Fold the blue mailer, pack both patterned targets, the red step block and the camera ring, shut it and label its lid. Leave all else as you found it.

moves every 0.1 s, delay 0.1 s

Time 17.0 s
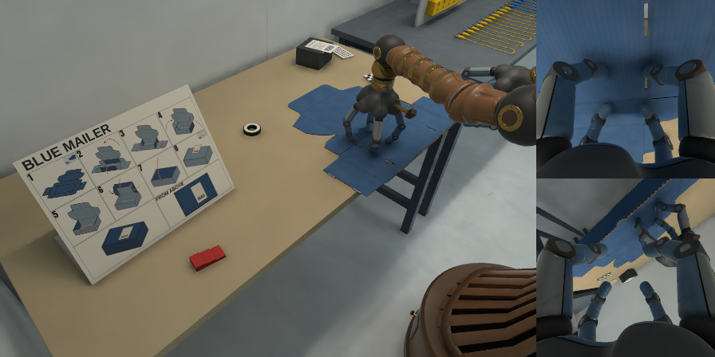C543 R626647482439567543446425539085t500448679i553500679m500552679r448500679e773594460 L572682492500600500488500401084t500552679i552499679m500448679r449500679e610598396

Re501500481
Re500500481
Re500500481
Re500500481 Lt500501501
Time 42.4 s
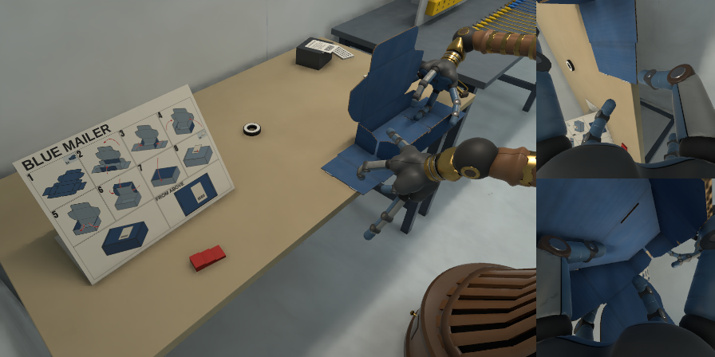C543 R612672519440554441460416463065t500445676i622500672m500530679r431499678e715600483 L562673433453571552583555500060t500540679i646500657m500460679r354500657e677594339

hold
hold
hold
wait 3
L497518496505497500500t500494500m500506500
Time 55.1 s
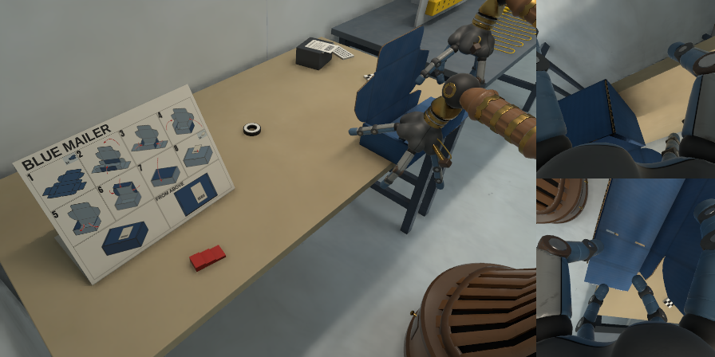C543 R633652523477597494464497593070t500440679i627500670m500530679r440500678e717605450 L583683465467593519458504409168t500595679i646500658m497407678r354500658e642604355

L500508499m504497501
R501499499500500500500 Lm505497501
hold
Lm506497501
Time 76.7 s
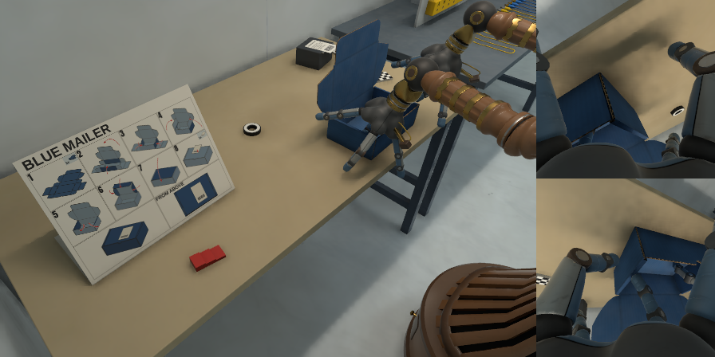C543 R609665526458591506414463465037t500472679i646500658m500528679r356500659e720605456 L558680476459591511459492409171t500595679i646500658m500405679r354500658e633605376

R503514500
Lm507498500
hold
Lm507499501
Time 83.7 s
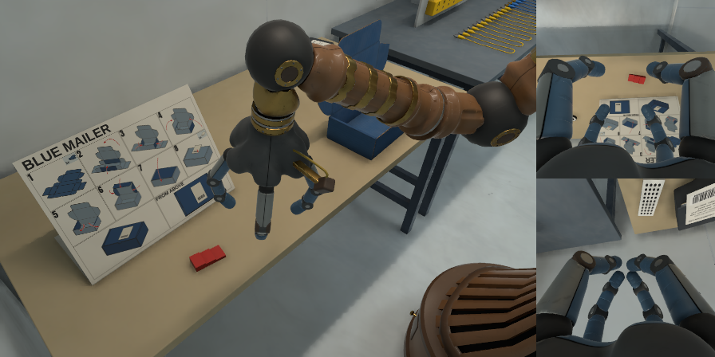C543 R597620643470577557412455514018t500478678i517500678m500516678r483500678e669571511 L491622366492599509496509400095t500558679i557500679m500443679r443500679e589592388

Rt500499501i501500501m500501501r499500501
Rt500504498i495501497m500494497r505500497
Rt500500501i502500501m500502501r498500501
Rt500500501i504500502m500504502r496500502 B501500500
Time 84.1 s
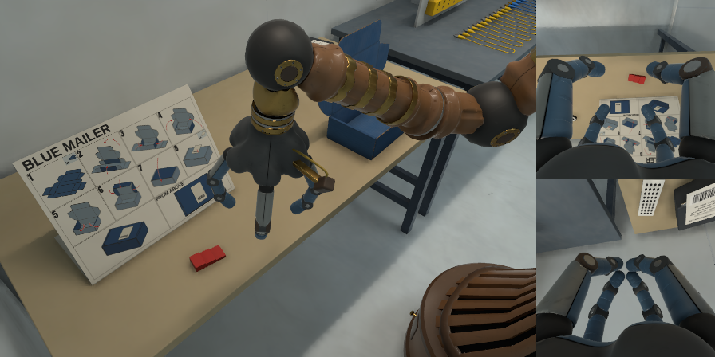C543 R597620643470577557412455514012t500482678i514500677m500514677r486500677e669571511 L491622366492599509496508400095t500558679i557500679m500443679r443500679e589593388

B506501500
B514502500
B522503500
B529503501
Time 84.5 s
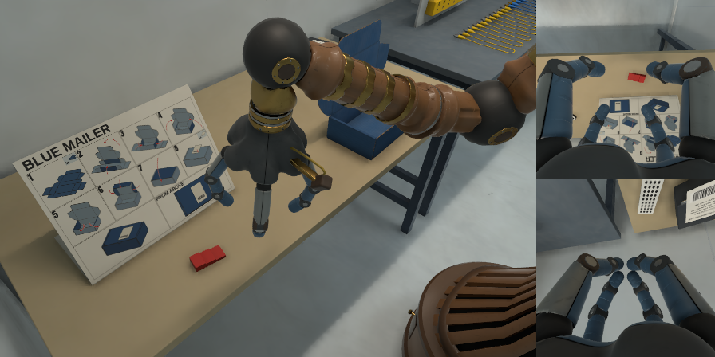C543 R595619644470576557412454514016t500482679i517500679m500517679r483499679e667571513 L490622368491599509496509400095t500558679i557500679m500443679r443500679e587592390

B535504501
B539505500
B541505500
B541505501
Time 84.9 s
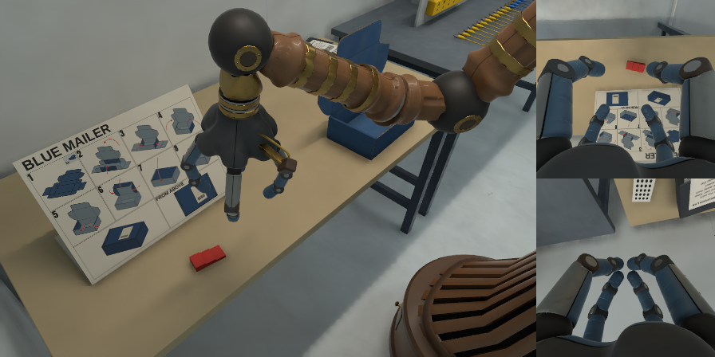C543 R583620654470577557412455514016t500482679i517500679m500517679r482500679e655571523 L477622378492599509496508400095t500558679i557500679m500443679r443500679e575592400

B539504501
B536504500
B531504500
B525503500
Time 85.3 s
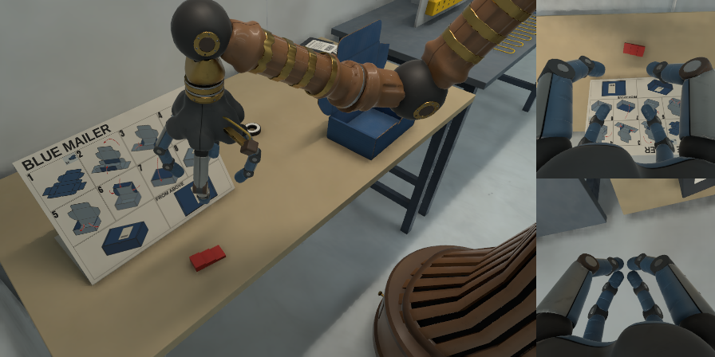C543 R569620665470577557412455514016t500482679i517500679m500517679r482500679e642571533 L464622388492599509496508400095t500558679i557500679m500443679r443500679e562593410

B518502500
B511501500
hold
hold
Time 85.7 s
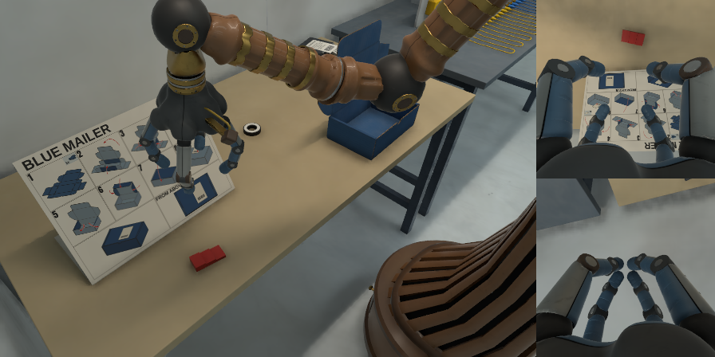C543 R562620670470577557412455514016t500482679i517500679m500517679r482500679e636572538 L457622393492599509496508400095t500558679i557500679m500443679r443500679e555593416

hold
hold
hold
L500500501
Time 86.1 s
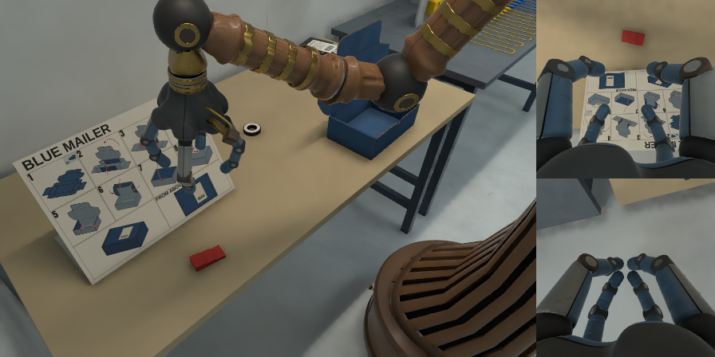C543 R563619670469576557412455514016t500482679i517500679m500517679r482500679e635571539 L458622393491599509496509400095t500558679i557500679m500443679r443500679e555593416

R502502500 L501502500
R502506499e499505502 L502506499e499507501
R502512499e498513503 L503512499e498515501
R502518499e498518503 L502518500e498520501
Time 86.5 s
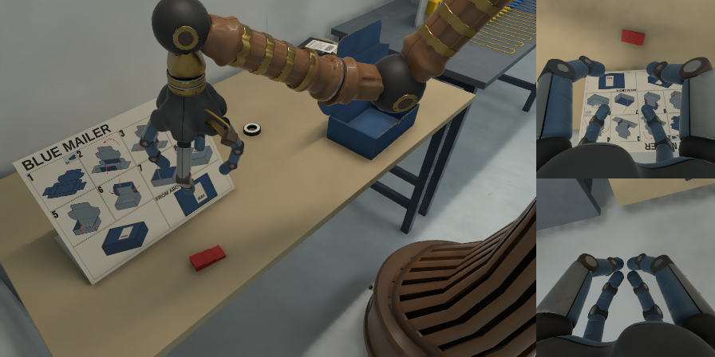C543 R562621670470577557412455514016t500482679i517500679m500517679r482500679e635572539 L457624393492599509496508400095t500558679i557500679m500443679r443500679e555594416

R501523500e499518503 L501522500e499520501
R501526500e499518503 L501525500e501521500
R502524500e499518503 L501524500e501521500
R502520499e499518503 L502521500e499520501
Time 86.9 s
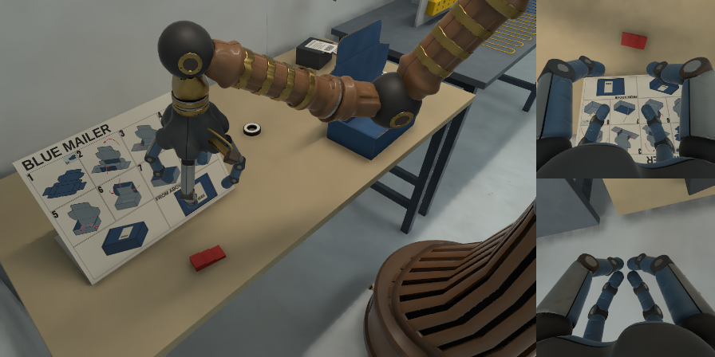C543 R562632670470577557412455514016t500482679i517500679m500517679r482500679e635582539 L458634393492599509496508400095t500558679i557500679m500443679r443500679e556603416

R502519499e499517503 L502519500e499519502
R502518500e498516503 L501517500e498519501
R501518500e498516503 L501518500e498519501
R501519500e498517503 L501519500e499519501
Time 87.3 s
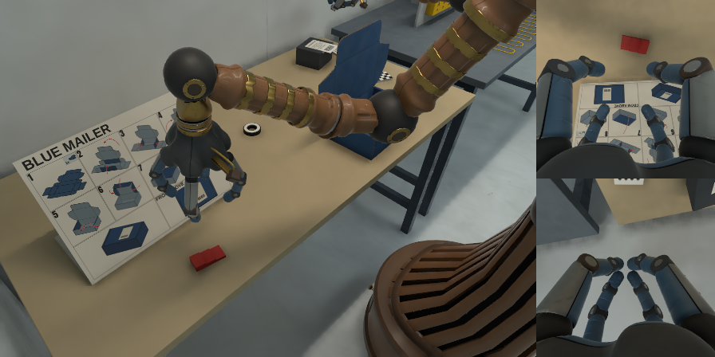C543 R563641670470577557412455514016t500482679i517500679m500517679r482500679e636591539 L458643393492599509496508400095t500558679i557500679m500443679r443500679e556612415

R502520500e499517503 L501519500e499519501
R501519500e499517503 L502519500e499519501
R501518499e498517503 L502518500e498519502
R502518499e498517503 L501518500e498519501
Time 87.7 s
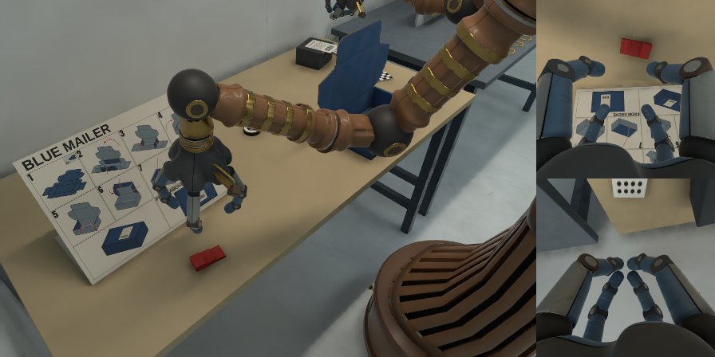C543 R562650670470577557412455514016t500482679i517500679m500517679r482500679e636600539 L458652393492599509496508400095t500558679i557500679m500443679r443500679e556621415

R502519500e499517503 L501519500e499519501
R501519500e499517503 L502518499e499519501
R501518500e498517503 L502517500e498519501
R501514500e498517502 L501514500e497518502
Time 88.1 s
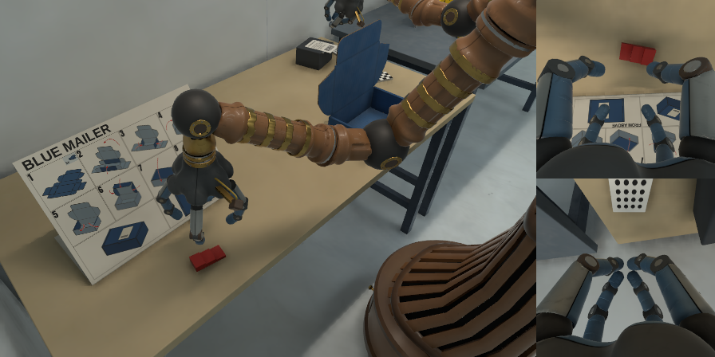C543 R562659670470577557412455514016t500482679i517500679m500517679r482500679e636609539 L458661393492599509496508400095t500558679i557500679m500443679r443500679e556630416

R501509499e498512502 L501509500e496513502
Re498504502
R502500500
hold
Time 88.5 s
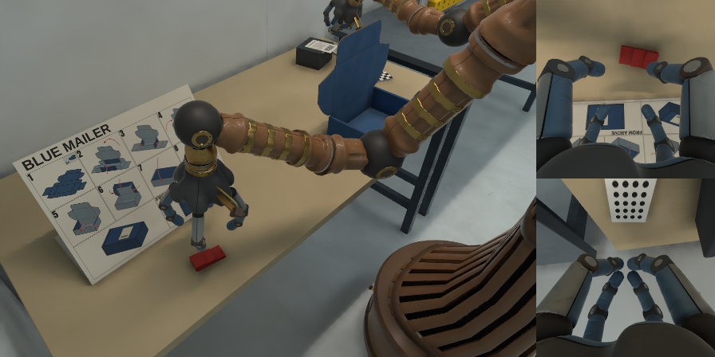C543 R562663670470577557412455514016t500482679i517500679m500517679r482500679e635615539 L458666393492599509496509400095t500558679i557500679m500443679r443500679e555636416

hold
hold
R495517506
R488532513
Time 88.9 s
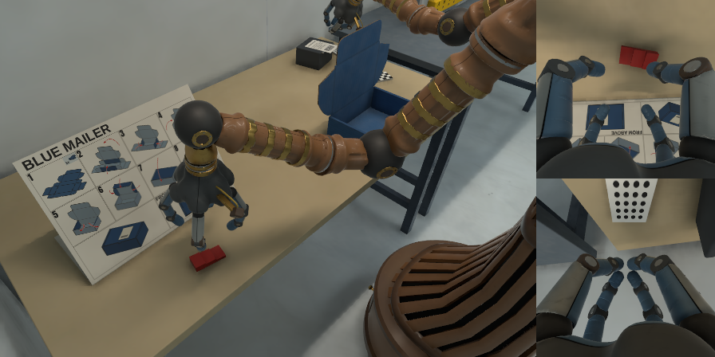C543 R562664671470576557412455514016t500482679i517500679m500517679r482500679e635615539 L458666393492599509496509400095t500558679i557500679m500443679r443500679e555636416

R489534514
R493526509
R498519502
R502514497
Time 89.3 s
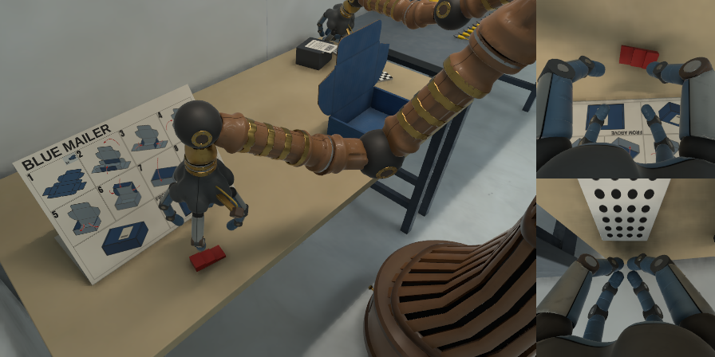C543 R557678676470577557412455514016t500482679i518500679m500517679r482500679e633606547 L458666394492599509496508400095t500558679i557500679m500443679r443500679e555636416

R506508491
R510502485
R515500480
R519501477
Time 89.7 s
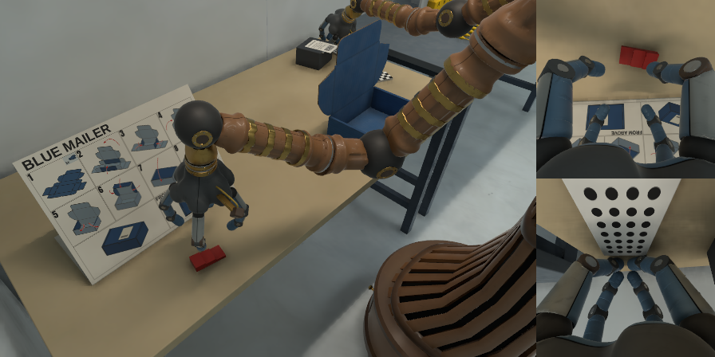C543 R560680671470577557412455514015t500482679i517500679m500517679r482500679e635610544 L458666393492599509496508400095t500558679i557500679m500443679r443500679e555636416

R520501475 L501499500
R520501475
R521501475
R521501475i501499500
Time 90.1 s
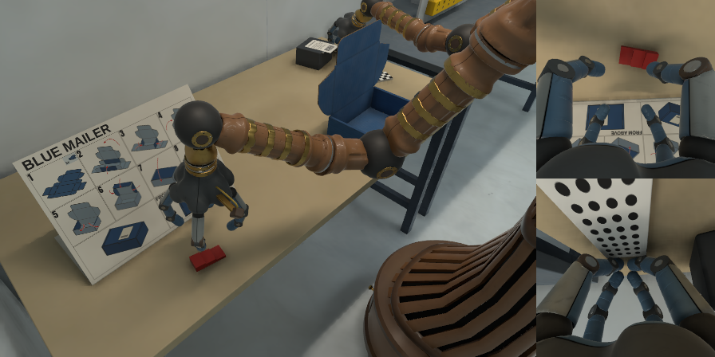C543 R568680660470577557412455514015t500482679i517501679m500517679r482500679e641624531 L458666393492599509496509400095t500558679i557500679m500443679r443500679e555636416

R521501475
R519499477
R512489486
R505480496i501499500
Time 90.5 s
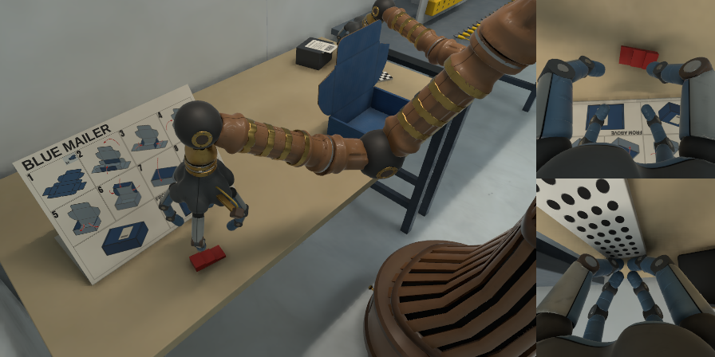C543 R576680651470576557412455514015t500482679i517500679m500517679r482500679e650633521 L458666393492599509496509400095t500558679i557500679m500443679r443500679e555636416

R501485501
R501495501
hold
hold
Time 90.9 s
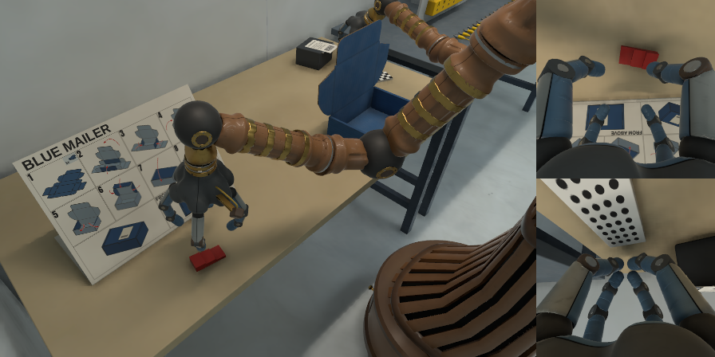C543 R576675650470577557412455514016t500482679i518499679m500517679r482500679e650633520 L458666393492599509496508400095t500558679i557500679m500443679r443500679e555636416

Ri500501500
hold
R502499500
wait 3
R506492495493505498500t500494500i505500500m500506500r494500500
R511485490485510496500t500489500i511500500m500512500r488500500e480485512
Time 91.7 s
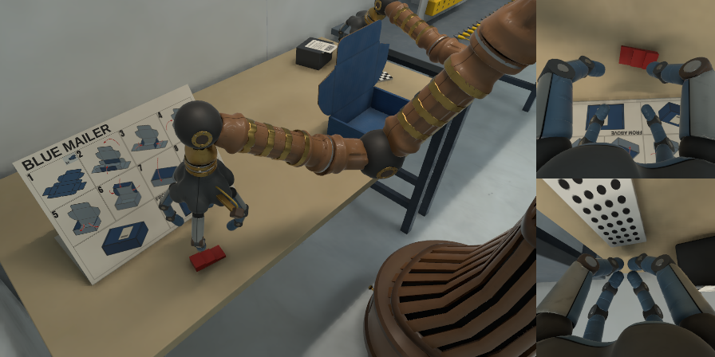C543 R577675650471578556412455516016t500482679i518500679m500518679r482500679e650633520 L458666393492599509496508400095t500558679i557500679m500443679r443500679e555636416

R513484488482512495500t500485500i516500500m500516500r484500500e476481516
R515489486481512495500t500483500i518500500m500518500r482500500
R516492485480513495500t500483500i519500500m500519500r482500500
R516494485480513494500t500483500i519500500m500519500r481500500
